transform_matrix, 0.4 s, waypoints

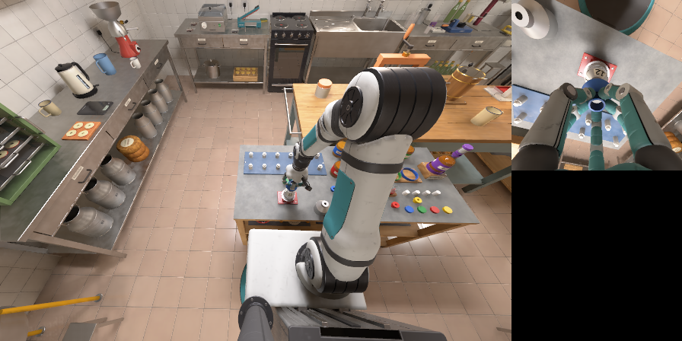R 444 15 173, 0 0 -100, 52 85 0, 21, tips 0 -17 146, 17 -5 145, 11 15 146, -11 15 146, -18 -6 146. Base. Camera 12 189 929, 55 2 -83, 3 -100 0
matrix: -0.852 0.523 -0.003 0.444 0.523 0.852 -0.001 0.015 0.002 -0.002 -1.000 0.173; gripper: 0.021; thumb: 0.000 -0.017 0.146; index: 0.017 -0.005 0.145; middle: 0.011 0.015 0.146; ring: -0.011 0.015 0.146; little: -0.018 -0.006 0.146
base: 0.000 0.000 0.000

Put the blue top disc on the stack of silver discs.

matrix: -0.852 0.524 -0.002 0.444 0.524 0.852 -0.001 0.014 0.001 -0.002 -1.000 0.123; gripper: 0.006; thumb: 0.000 -0.008 0.141; index: 0.006 -0.001 0.139; middle: 0.003 0.005 0.139; ring: -0.003 0.004 0.138; little: -0.006 -0.002 0.139
